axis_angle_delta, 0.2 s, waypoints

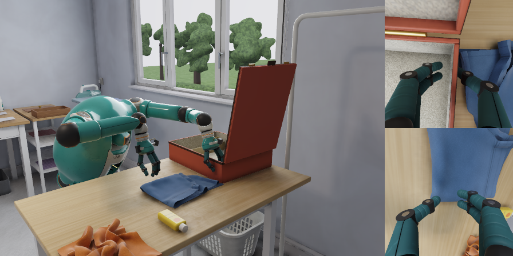R 466 -230 90, 23 -4 -97, 95 -22 24, 32, tips 0 -25 145, 12 24 147, -12 24 146. L 693 -6 67, 33 -15 -93, -46 -89 -2, 24, tips 0 21 145, 12 -20 147, -12 -20 147. Base. Camera 1174 -1348 624, -40 88 -25, 91 41 -1

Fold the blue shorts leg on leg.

right position: 2.2 0.8 -0.1; rotation: 0.98 0.09 -0.20 2.9; gripper: 2.5; thumb: 0.0 0.4 0.0; index: 0.0 -0.5 0.0; middle: 0.0 -0.4 0.0
left position: 0.0 0.0 0.0; gripper: 2.3; thumb: 0.0 0.0 0.0; index: 0.0 0.1 -0.1; middle: 0.0 0.1 -0.1
base: 0.0 0.0 0.0
